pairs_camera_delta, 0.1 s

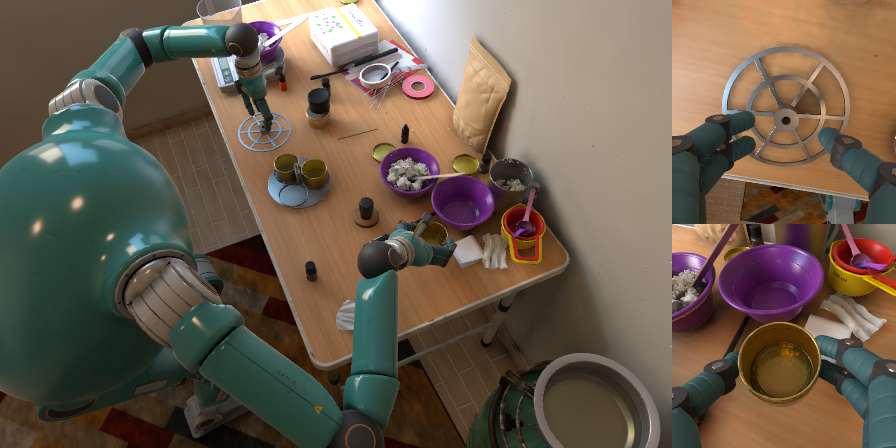R 202 30 1110, 55 -15 82, 74 54 -40, 55, tips 0 -40 145, 12 31 147, -12 33 147. L -192 -275 1357, 6 54 84, 52 70 -49, 52, tips 0 38 145, 12 -32 147, -12 -32 147. Base. Camera 1030, -5 -55 -84

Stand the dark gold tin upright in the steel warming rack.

R: position x=-27 y=-44 z=+6 rotation rx=-0.2 ry=-2.8 rz=-3.6 grip=-15 thumb thumb_x=+0 thumb_y=+6 thumb_z=-1 index index_x=+0 index_y=-3 index_z=-1 middle middle_x=+0 middle_y=-5 middle_z=-1 | L: position x=+0 y=+0 z=+0 rotation rx=-0.4 ry=+0.2 rz=+0.1 grip=-1 thumb thumb_x=+0 thumb_y=-3 thumb_z=-1 index index_x=+0 index_y=-2 index_z=+0 middle middle_x=+0 middle_y=-2 middle_z=+0 | base forward=+0 left=+0 turn_left=+0.0
